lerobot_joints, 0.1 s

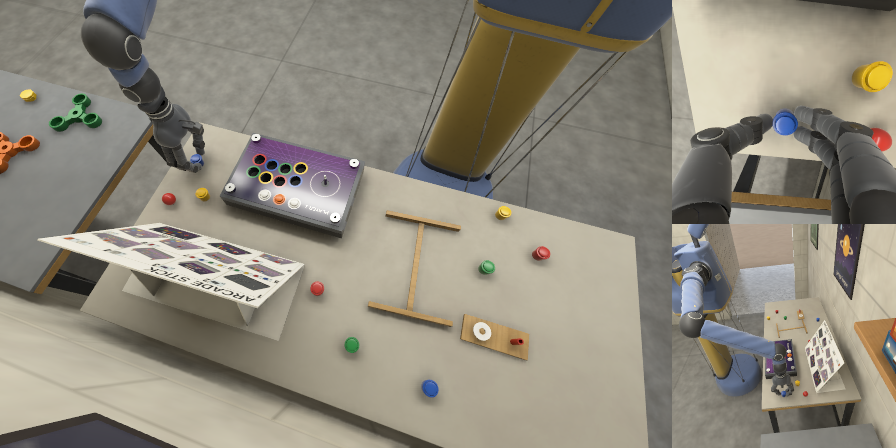R joints 92 73 -120 79 -63 5 90, 651 -777 33, -1 0 -100, 99 14 -1, 27, tips 0 -26 177, 15 23 178, -15 25 178. Torso joints 820. Base. Camera 971 -183 765, -36 -17 -92, -40 92 -1
{"j1.pos": 91.5, "j2.pos": 72.5, "j3.pos": -119.8, "j4.pos": 79.5, "j5.pos": -62.5, "j6.pos": 5.3, "j7.pos": 90.3, "grip.pos": 18, "thumb_x.pos": 0.0, "thumb_y.pos": -26.1, "thumb_z.pos": 176.7, "index_x.pos": 15.2, "index_y.pos": 22.8, "index_z.pos": 177.9, "middle_x.pos": -15.2, "middle_y.pos": 24.5, "middle_z.pos": 178.0, "t1.pos": 820.3, "forward.pos": 0.0, "left.pos": 0.0, "turn_left.pos": 0.0}

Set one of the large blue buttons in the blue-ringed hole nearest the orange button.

{"j1.pos": 91.5, "j2.pos": 72.5, "j3.pos": -119.8, "j4.pos": 79.5, "j5.pos": -62.5, "j6.pos": 5.3, "j7.pos": 90.3, "grip.pos": 7, "thumb_x.pos": 0.0, "thumb_y.pos": -22.1, "thumb_z.pos": 175.7, "index_x.pos": 15.2, "index_y.pos": 21.7, "index_z.pos": 177.9, "middle_x.pos": -15.2, "middle_y.pos": 21.6, "middle_z.pos": 177.0, "t1.pos": 820.3, "forward.pos": 0.0, "left.pos": 0.0, "turn_left.pos": 0.0}
